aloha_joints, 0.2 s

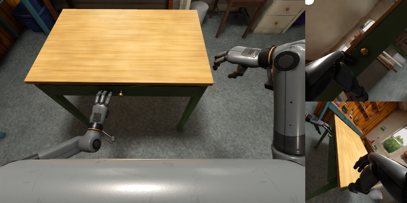R joints -3 29 13 134 59 -86 -33, 478 -277 235, 24 2 -97, 61 77 17, 46, tips 16 16 124, 26 78 125, 6 78 125, -13 41 67. L joints -4 52 -54 84 -106 -56 148, 460 234 2, 82 -1 -57, -56 17 -81, 96, tips 17 9 123, 29 -103 124, 6 -104 124, -18 -104 121. Torso joints 592. Base. Head 0 62. Camera 114 0 662, 47 0 -88, 0 -100 0
[-0.073, 0.905, -0.935, 1.460, -1.856, -0.974, 2.591, 1.00, 0.017, 0.009, 0.123, 0.029, -0.103, 0.124, 0.006, -0.104, 0.124, -0.018, -0.104, 0.121, -0.056, 0.511, 0.222, 2.343, 1.032, -1.497, -0.581, 0.48, 0.016, 0.016, 0.124, 0.026, 0.078, 0.125, 0.006, 0.078, 0.125, -0.013, 0.041, 0.067, 0.592, 0.000, 0.000, 0.000, -0.001, 1.081]

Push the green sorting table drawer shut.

[-0.058, 0.898, -0.932, 1.449, -1.850, -0.959, 2.592, 1.00, 0.017, 0.010, 0.123, 0.029, -0.103, 0.124, 0.006, -0.107, 0.125, -0.018, -0.104, 0.121, -0.055, 0.512, 0.221, 2.342, 1.031, -1.497, -0.581, 0.48, 0.017, 0.016, 0.123, 0.026, 0.077, 0.125, 0.006, 0.078, 0.125, -0.013, 0.041, 0.067, 0.592, 0.000, 0.000, 0.000, -0.002, 1.080]
